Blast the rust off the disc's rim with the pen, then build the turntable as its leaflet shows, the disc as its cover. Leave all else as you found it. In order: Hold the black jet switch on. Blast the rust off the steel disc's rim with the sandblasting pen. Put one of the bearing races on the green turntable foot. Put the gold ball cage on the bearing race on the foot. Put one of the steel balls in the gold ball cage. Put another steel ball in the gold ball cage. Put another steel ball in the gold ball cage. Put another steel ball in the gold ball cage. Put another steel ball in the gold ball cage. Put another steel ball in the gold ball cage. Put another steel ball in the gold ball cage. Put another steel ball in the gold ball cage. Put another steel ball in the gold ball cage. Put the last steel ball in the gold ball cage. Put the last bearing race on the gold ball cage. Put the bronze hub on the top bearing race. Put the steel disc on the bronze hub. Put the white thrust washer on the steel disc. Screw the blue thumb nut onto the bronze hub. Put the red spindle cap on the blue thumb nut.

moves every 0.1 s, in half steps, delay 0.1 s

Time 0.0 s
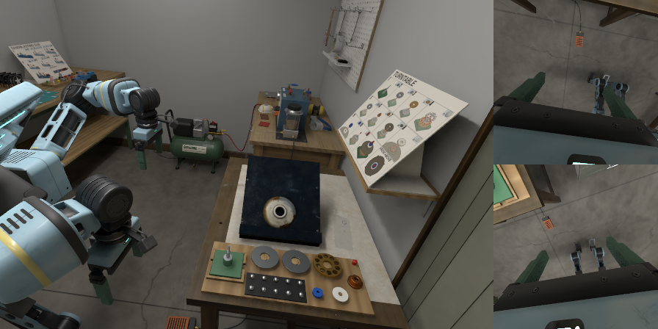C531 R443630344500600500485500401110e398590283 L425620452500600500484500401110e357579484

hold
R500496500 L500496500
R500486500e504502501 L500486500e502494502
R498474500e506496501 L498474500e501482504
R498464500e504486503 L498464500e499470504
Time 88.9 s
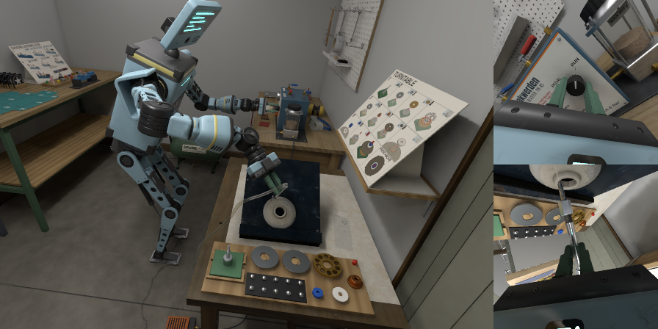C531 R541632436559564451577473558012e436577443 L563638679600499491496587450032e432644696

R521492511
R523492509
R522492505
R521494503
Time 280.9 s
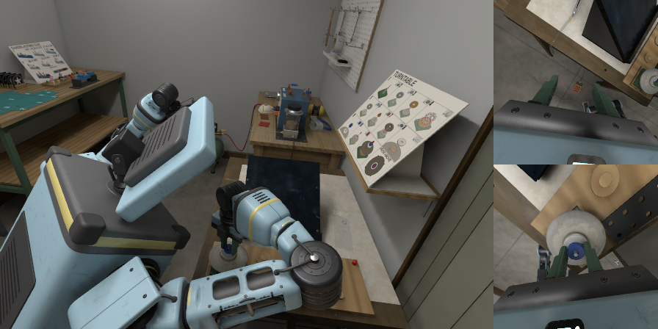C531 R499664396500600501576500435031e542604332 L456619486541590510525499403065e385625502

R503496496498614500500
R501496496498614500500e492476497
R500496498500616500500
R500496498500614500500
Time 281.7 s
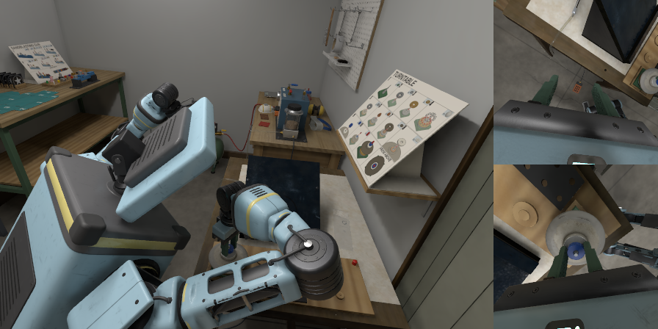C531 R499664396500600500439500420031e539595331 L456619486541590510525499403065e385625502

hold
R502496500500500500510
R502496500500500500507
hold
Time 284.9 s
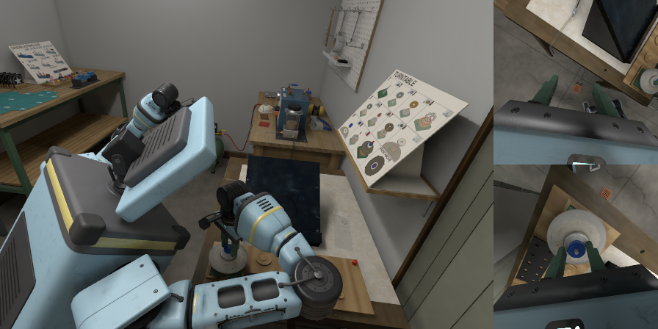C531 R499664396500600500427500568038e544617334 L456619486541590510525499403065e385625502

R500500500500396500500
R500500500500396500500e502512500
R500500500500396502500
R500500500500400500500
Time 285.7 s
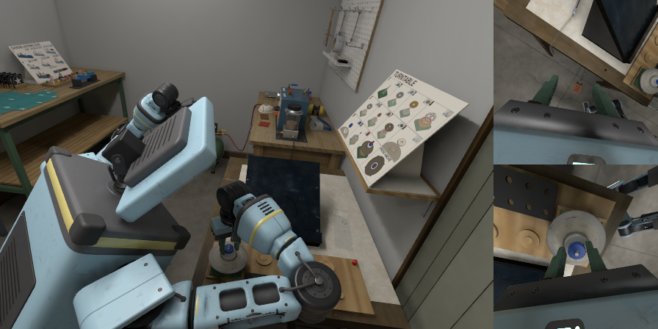C531 R499664396500600500409500459038e544622335 L456619486541591510525499403065e385625502

R500500500500500500484
hold
hold
hold
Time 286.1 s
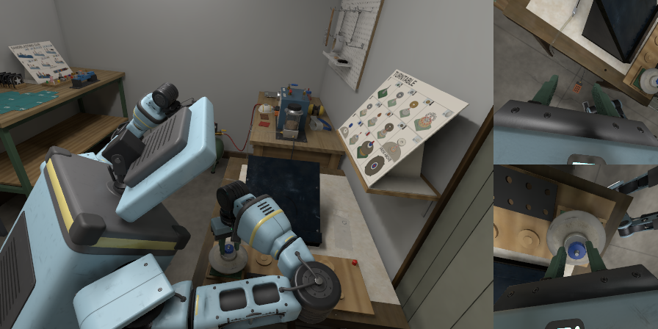C531 R499664396500600500409500459038e544622335 L456619486541590510525499403065e385625502

hold
hold
hold
hold
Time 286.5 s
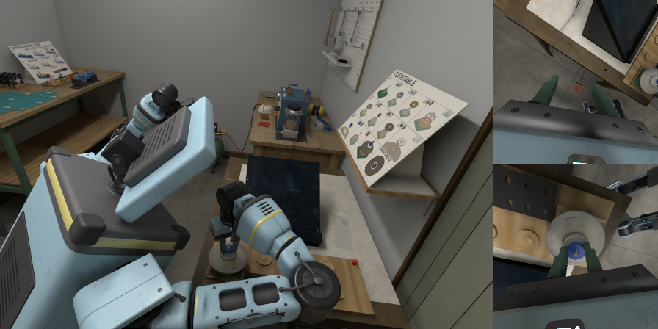C531 R499664396500600500409500459030e544622335 L456619486541590510525499403065e385625502

R502500500500506500500e500494498
R502500500500542500500e501488494
R502500500500584498500
R504500501500608498500
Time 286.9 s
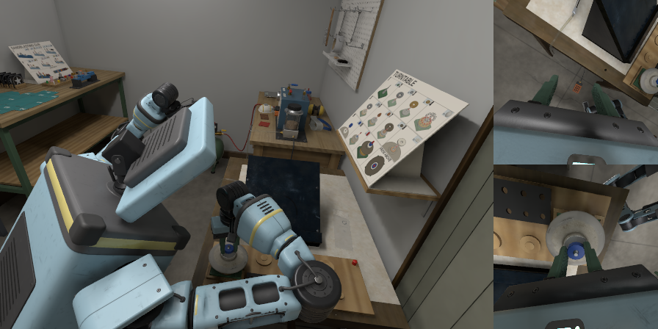C531 R498664396500600500402500478030e544621334 L456619486541590510525499403065e385625502

R504500503500614500500e498486498
R504500501500614498500
R504500501500614498500e499480496
R506500501498614498500
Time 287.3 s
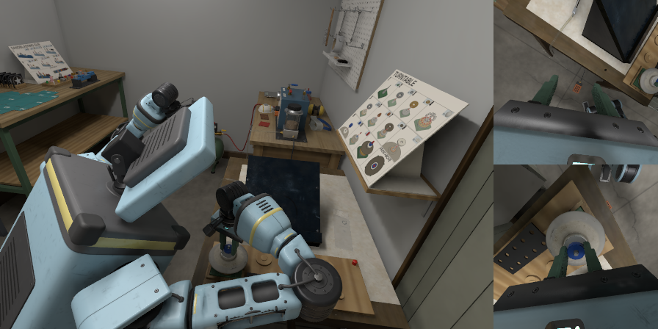C531 R498664396500600500418499557030e544618334 L456619486541590510525499403065e385625502

R506500501498616498500
R506500501500616498500e499484496
R504500499500614500500
R504500499498614500500e495480495
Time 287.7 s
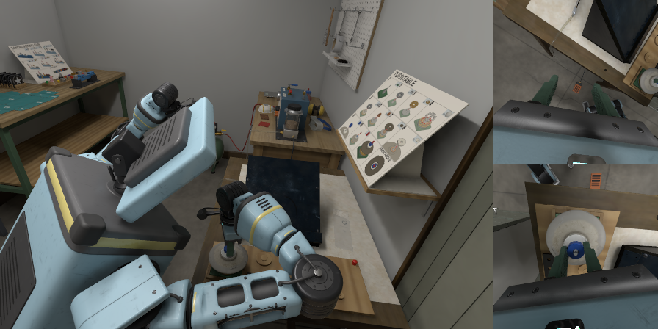C531 R498664396500600500487500599029e544615333 L456619486541590510525499403065e385625502

R504500499498614500500
R504500499498614500500
R504500499498614500500
R504500499498614500500e496482497
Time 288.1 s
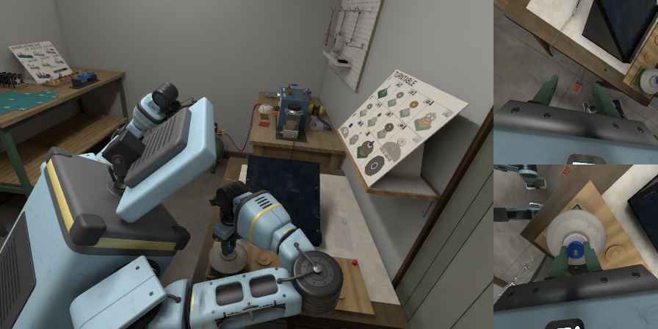C531 R498664396500600501565500576029e543612333 L456619486541590510525499403065e385625502

R504498499498614500500
R504498499498614500500e494478499
R504498499498614500500
R504498499498614500500
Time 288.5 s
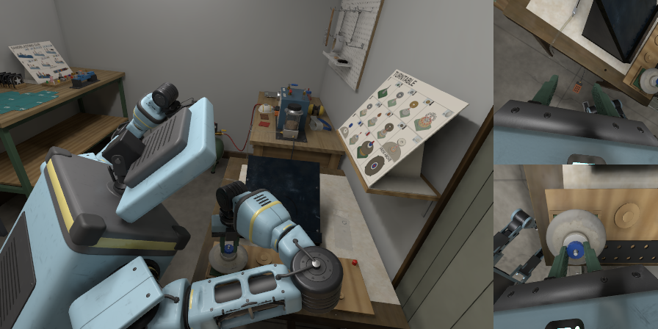C531 R498664396500600500600500504029e543608332 L456619486541590510525499403065e385625502

R504498499498614500500e494478497
R504498499500614500500
R504498499500614500500
R504498499498614500500e492476499
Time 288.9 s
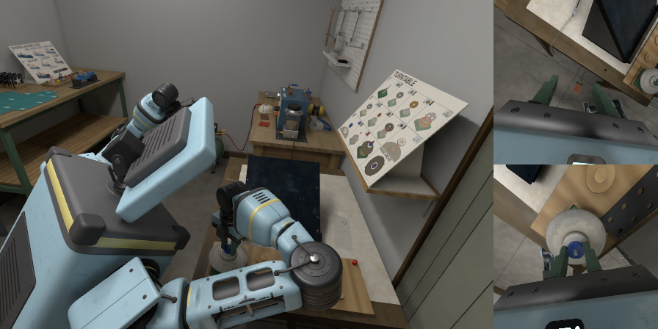C531 R498664396500600500570501429029e542604332 L456619486541590510525499403065e385625502

R504498499498616500500
R504498499498616500500
R504498499498614500500e492476497
R504498499498614500500
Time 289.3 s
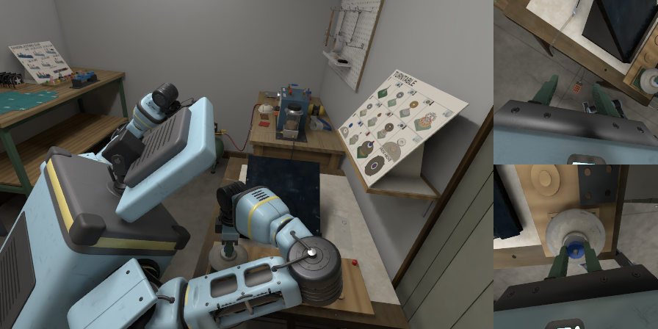C531 R498665396499600501494501400029e541601331 L456619486541590510525499403065e385625502

R504498499498608500500
R504498499498572500500
R504498499498530500500
hold
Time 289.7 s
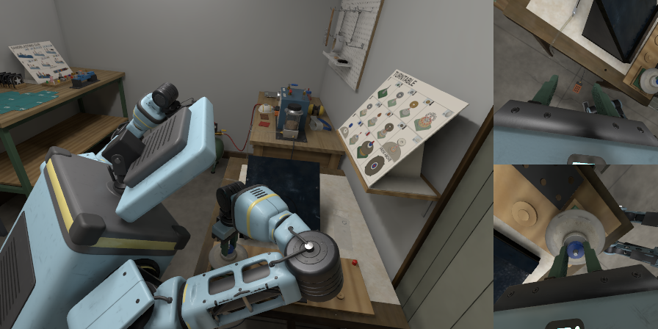C531 R498665396500600501437501422029e539597331 L456619486541590510525499403065e385625502

hold
R504498499498500500510
R504498499498500500509
hold
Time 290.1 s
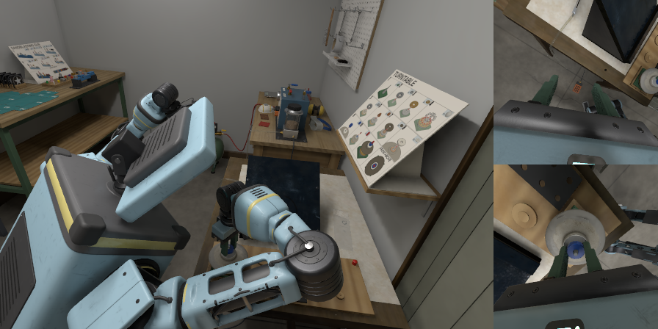C531 R499664396500600501436500423037e539597331 L456619486541590510525499403065e385625502

hold
R498500500500498500500
R498500500500464500500e500500500
R500500500500418500500
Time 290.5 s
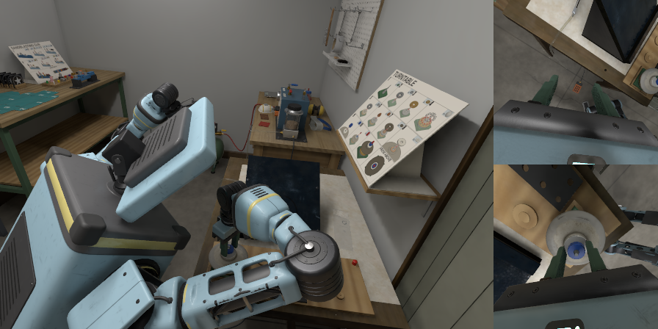C531 R499664396500600500439500421038e539596331 L456619486541590510525499403065e385625502

R500500500500394500500
R500500500500388500500e508520501
R500500500500388500500
R500500500500388500500
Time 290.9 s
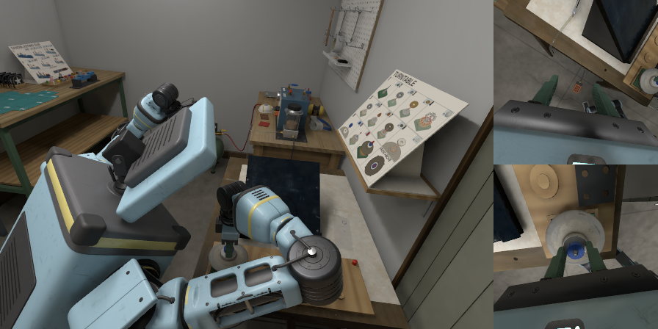C531 R499664396500600500511500401038e540600331 L456619486541590510525499403065e385625502

R500500500500388500500e506518501
R500500500500388500500
R500500500500388500500e504514503
R500502500500388500500
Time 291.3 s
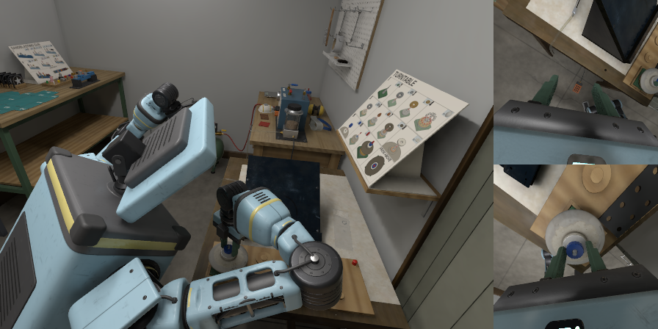C531 R499664396500600500581500441038e542604332 L456619486541591510525499403065e385625502

R500500500500388500500
R500500500500388500500e504516503
R500500500500388500500
R500500500500388500500
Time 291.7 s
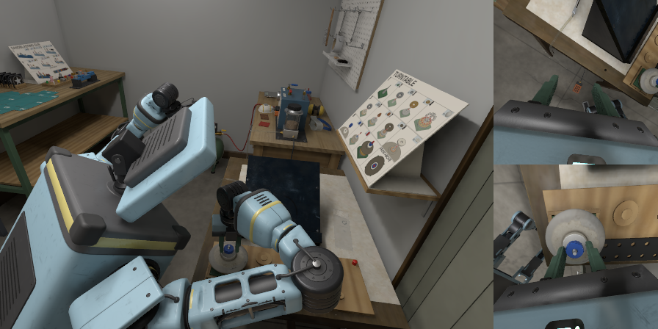C531 R499664396500600500598500521038e543608332 L456619486541590510525499403065e385625502

R500500500500388500500e504518503
R502500500500388500500
R500500500500386500500e502512502
R500500500500386500500
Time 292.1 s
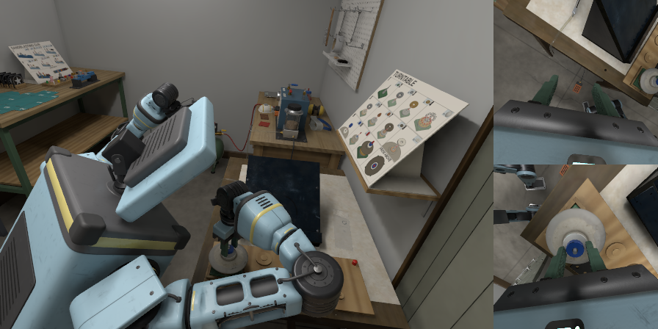C531 R499664396500600500559500580038e544612333 L456619486541590510525499403065e385625502

R500500500500388500500
R500502500500388500500e502512502
R500502500500388500500
R500500500500388500500
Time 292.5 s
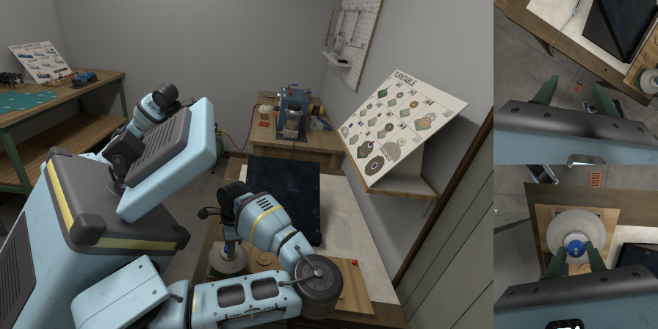C531 R499664396500600500470500595038e544615333 L456619486541590510525499403065e385625502

R500500500500388500500e502514502
R500500500500388500500
R498500500500388500500
R500500500500388502500e502510498
